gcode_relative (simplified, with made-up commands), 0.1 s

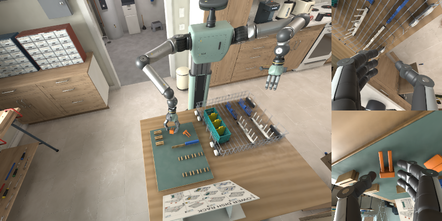R 566 -369 46, 42 -12 -90, 28 96 1, 44, tips 0 -32 145, 23 30 146, 0 30 146, -23 30 146. L 471 342 300, 28 1 -96, -73 64 -21, 35, tips 0 27 145, 23 -26 146, 0 -26 146, -23 -26 147. Base. Camera 1220 -366 1014, -66 -3 -75, 6 99 -10

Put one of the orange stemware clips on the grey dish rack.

T1 G91 G1 X0.0 Y0.0 Z0.0 A0.0 B0.0 C0.0 S39.1
T1 M100 (thumb) 0.0 3.9 0.1
T1 M100 (index) 0.0 -3.1 0.1
T1 M100 (middle) 0.0 -3.1 0.1
T1 M100 (ring) 0.0 -3.1 0.1
T2 G91 G1 X0.0 Y0.0 Z0.0 A0.0 B0.0 C0.0 S35.8
